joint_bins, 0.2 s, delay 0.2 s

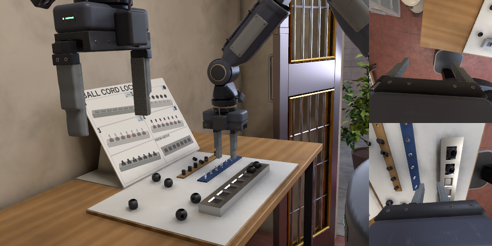R joints -21 44 -29 97 -1 43 92, 490 -209 82, 0 0 -100, -100 4 0, 31. L joints -4 9 -14 92 -18 77 -5, 418 342 297, 0 0 -100, 0 -100 0, 110. Torso joints 508. Camera 151 675 369, 45 -87 -20, -89 -45 -5

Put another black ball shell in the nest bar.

133 153 134 80 131 150 127 71 128 128 128 128 128 128 128 255 128
